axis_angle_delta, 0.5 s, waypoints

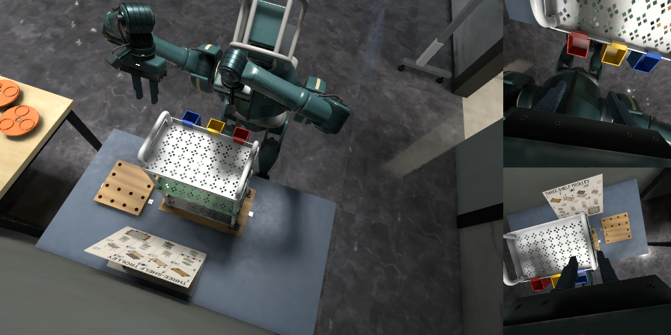R 367 -264 1335, 33 1 -94, -1 -100 -2, 36. L 238 -35 1272, -26 0 -97, 0 -100 0, 76. Base. Camera 763 111 1949, -42 -3 -91, -30 95 10

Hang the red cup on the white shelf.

right position: 0.0 0.0 0.0; rotation: -0.05 -0.89 -0.45 0.1
left position: -0.1 -0.1 0.2; rotation: -0.44 0.69 0.57 0.1
